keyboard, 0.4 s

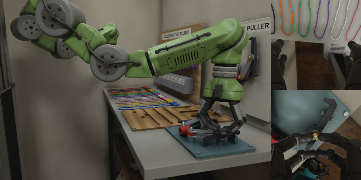R 225 217 525, -4 100 -5, 79 0 -61, 8, tips 19 -12 131, 18 12 131, -18 7 129, -18 -8 129. L -137 140 1200, 0 100 0, 31 0 -95, 126, tips 18 74 147, 18 -74 147, -18 -74 147, -18 74 147. Base. Camera 259, 0 18 98, 100 1 0

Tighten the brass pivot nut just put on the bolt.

R> a1 w1 e8 x8 middle 0 1 1 ring 0 -1 1
